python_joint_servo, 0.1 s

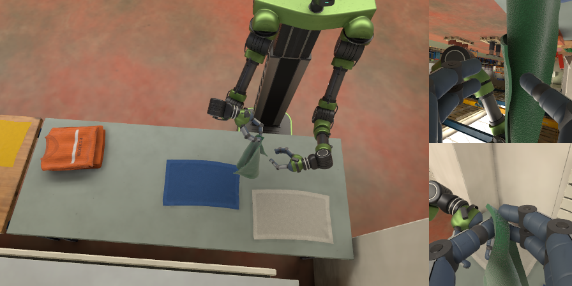R joints 25 39 113 103 -110 71, 608 -213 1391, 69 68 -26, 70 -71 0, 0, tips 0 -6 141, 12 7 144, -12 7 144. L joints -11 36 84 60 -78 -160, 608 -102 1193, -43 -80 -42, 88 -47 0, 40, tips 0 29 146, 12 -28 147, -12 -28 147. Torso joints 693. Base. Camera 1185 -385 2599, -40 -2 -91, -8 100 2
right.servo_j([0.432, 0.681, 1.965, 1.793, -1.913, 1.245])
right.gripper.move(0.000)
right.move_thumb(0.000, -0.006, 0.141)
right.move_index(0.012, 0.007, 0.144)
right.move_middle(-0.012, 0.007, 0.144)
left.servo_j([-0.196, 0.628, 1.458, 1.053, -1.367, -2.791])
left.gripper.move(0.040)
left.move_thumb(0.000, 0.029, 0.146)
left.move_index(0.012, -0.028, 0.147)
left.move_middle(-0.012, -0.028, 0.147)
torso.move(0.693)
base.move(0.000, 0.000, 0.000)

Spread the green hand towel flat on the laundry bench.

right.servo_j([0.432, 0.681, 1.966, 1.794, -1.913, 1.246])
right.move_thumb(0.000, 0.010, 0.132)
right.move_index(0.012, -0.007, 0.137)
right.move_middle(-0.012, -0.007, 0.137)
left.servo_j([-0.234, 0.605, 1.468, 1.033, -1.332, -2.786])
left.gripper.move(0.038)
left.move_thumb(0.000, 0.028, 0.146)
left.move_index(0.012, -0.027, 0.147)
left.move_middle(-0.012, -0.027, 0.147)
